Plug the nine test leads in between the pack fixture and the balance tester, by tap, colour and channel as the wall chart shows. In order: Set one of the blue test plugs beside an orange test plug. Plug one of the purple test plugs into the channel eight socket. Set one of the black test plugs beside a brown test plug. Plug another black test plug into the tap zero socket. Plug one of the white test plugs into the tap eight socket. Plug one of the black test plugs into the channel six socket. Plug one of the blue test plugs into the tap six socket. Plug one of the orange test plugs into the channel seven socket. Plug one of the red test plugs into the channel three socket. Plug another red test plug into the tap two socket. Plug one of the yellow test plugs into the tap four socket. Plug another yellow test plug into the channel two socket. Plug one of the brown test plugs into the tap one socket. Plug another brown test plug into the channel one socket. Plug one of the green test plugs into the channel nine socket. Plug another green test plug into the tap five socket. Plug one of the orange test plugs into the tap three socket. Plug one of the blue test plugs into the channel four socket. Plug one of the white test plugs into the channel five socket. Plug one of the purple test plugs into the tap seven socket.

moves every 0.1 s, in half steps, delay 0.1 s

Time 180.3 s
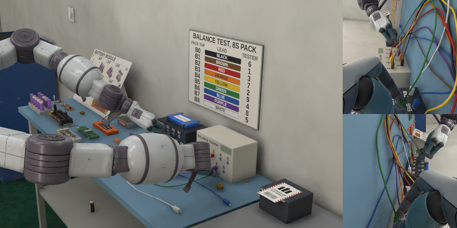C519 R535677621563561548445491583000t520545653i525571656m509556578e423619521 L494667687569562539445509583000t520455652i524429654m509444578e350589737

hold
hold
R507498505498500501500 L501498502
R513498509497500504500 L504498503
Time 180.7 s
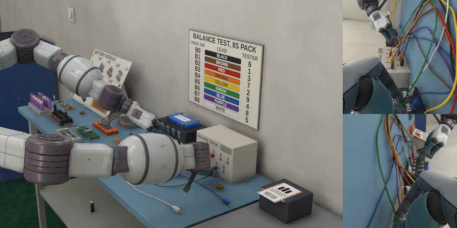C519 R536677621563562548445491583000t520545653i525571656m509556578e424619522 L494667687569562539445509583000t521455652i524428655m509444578e350589737

R514498511 L507500505
R513500507 L510502506
R511500504 L510500506
R509502504 L509500504
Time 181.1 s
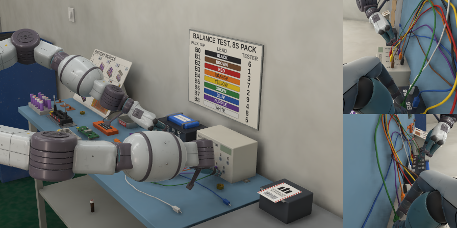C519 R539677623562563547445491583000t520545653i525571656m509556578e426619526 L496667688569562538445509583000t521455652i524428655m509444578e351589736

hold
Lt501490497i501510497
Rt503513496i502487495m500500501 Lt501488497i502512496
Rt503515495i502485494 Lt502486496i503514495
